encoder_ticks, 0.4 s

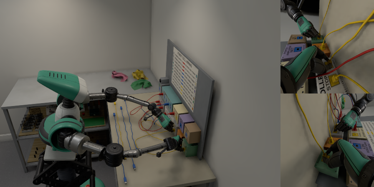R joints 94 39 -91 55 129 -40 -111, 750 -214 44, 70 -1 -72, 0 100 -1, 1, tips 18 36 123, 16 59 125, 7 45 63, -10 43 56, -22 42 51. L joints 96 14 -95 50 110 -30 -83, 753 -8 43, 70 -1 -71, 2 100 1, 1, tips 17 -36 124, 17 -59 126, 7 -45 63, -10 -43 56, -22 -41 51. Torso joints 190. Base. Camera 263 -1283 1091, 17 86 -48, 98 -20 -1
3119,2488,1018,2672,3514,1593,789,1,18,36,123,16,59,125,7,45,63,-10,43,56,-22,42,51,3139,2211,973,2617,3302,1711,1098,1,17,-36,124,17,-59,126,7,-45,63,-10,-43,56,-22,-41,51,190,0,0,2048

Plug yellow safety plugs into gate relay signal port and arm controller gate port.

3144,2527,974,2747,3517,1635,820,0,19,68,107,22,27,107,7,45,63,-10,43,57,-22,42,51,3173,2239,912,2685,3298,1750,1162,0,20,-71,106,23,-23,106,7,-45,63,-10,-43,57,-22,-41,51,190,1,0,2048
